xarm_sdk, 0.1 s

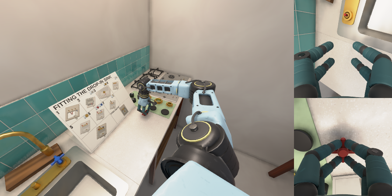R 438 -502 920, 1 0 -100, -1 100 0, 3, tips 19 -9 131, 19 10 131, -19 10 131, -19 -10 130. L 454 251 1055, 46 2 -89, -85 -30 -44, 34, tips 18 25 131, 19 -25 131, -19 -25 131, -19 25 131. Base. Head -54 38. Camera 104 -71 1460, 46 -64 -61, -81 -59 0
right.set_servo_cartesian([437.8, -502.0, 919.8, 179.9, 0.5, -179.5])
right.set_gripper_position(24)
right.move_thumb(18.6, -9.3, 130.7)
right.move_index(18.6, 10.2, 131.1)
right.move_middle(-18.6, 9.5, 130.6)
right.move_ring(-18.6, -9.9, 130.5)
left.set_servo_cartesian([454.0, 250.7, 1055.4, -153.7, -6.6, -73.8])
left.set_gripper_position(260)
left.move_thumb(18.5, 25.3, 131.4)
left.move_index(18.6, -25.1, 130.9)
left.move_middle(-18.6, -25.2, 130.9)
left.move_ring(-18.6, 24.9, 131.0)
base.move(0.0, 0.0, 0.0)
head.move(-54.0, 37.6)

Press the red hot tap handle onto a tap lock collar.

right.set_servo_cartesian([442.1, -496.8, 969.1, 180.4, 1.0, -180.8])
right.set_gripper_position(0)
right.move_thumb(18.6, -0.6, 127.3)
right.move_index(18.6, -3.6, 125.3)
right.move_middle(-18.6, -2.0, 125.7)
right.move_ring(-18.6, 1.5, 125.7)
left.set_servo_cartesian([453.6, 250.9, 1055.5, -153.6, -6.7, -73.8])
left.set_gripper_position(258)
left.move_thumb(19.0, 24.7, 131.5)
left.move_index(18.6, -24.9, 131.0)
left.move_middle(-18.6, -25.5, 130.8)
left.move_ring(-18.6, 24.8, 131.1)
head.move(-53.9, 37.6)
